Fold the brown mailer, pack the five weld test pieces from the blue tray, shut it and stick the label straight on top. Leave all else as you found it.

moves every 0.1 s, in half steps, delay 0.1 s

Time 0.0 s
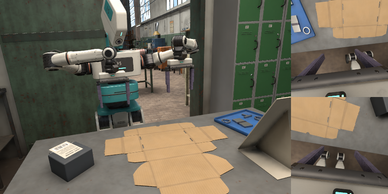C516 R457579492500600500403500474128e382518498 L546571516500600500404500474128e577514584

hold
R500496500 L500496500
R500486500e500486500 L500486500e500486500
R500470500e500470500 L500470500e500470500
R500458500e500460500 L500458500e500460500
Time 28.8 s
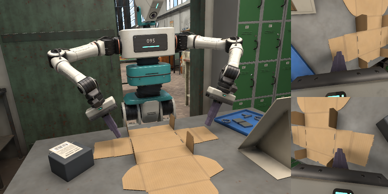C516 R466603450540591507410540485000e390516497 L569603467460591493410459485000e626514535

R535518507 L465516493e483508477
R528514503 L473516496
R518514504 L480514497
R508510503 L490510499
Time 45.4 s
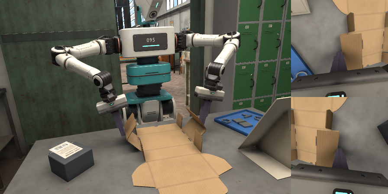C516 R472601451525597505405525482000e398512490 L561601467474597496405474482000e619507526

R533486504500500497500 L465486493
hold
hold
hold
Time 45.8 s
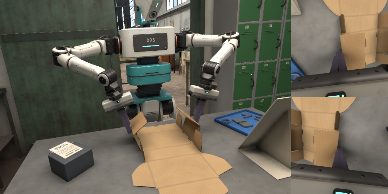C516 R478599452526596505405527482000e400512488 L555599466473596496405473483000e617507524

R520498503e509512494 L479498496
R537496506e518512487 L456496493
R541500507e526504483 L452498491
R538502507 L459500493
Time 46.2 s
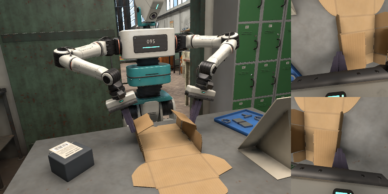C516 R483598453526596505405527483000e402514487 L549598465473596495405473482000e615508522

R524504504 L473502496
L493502499
R477500494 L524502504
R446502489 L554504511
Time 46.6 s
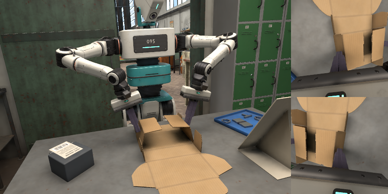C516 R486599453526596505405527482000e405514485 L546599465473596496405473483000e612508519

R427512486500498503500 L573514514500500497500
R421516486499498507500 L578516516501500493500
R431484487496500513500 L569484513504500487500
R448448490496500516500 L554446509503500483500
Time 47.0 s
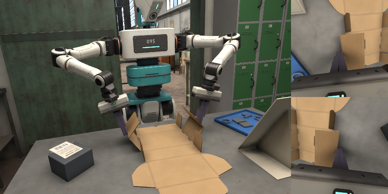C516 R471600451523597505405523482000e398514490 L561601468476597496405476482000e619509526

R477438494497500514500 L524438504503500486500
R504448501499500510500 L497448500501500490500e489464489
R517452503500500508500 L482452496503500492500e482468482
R520454503500500508500 L482452496501500493500e483468486
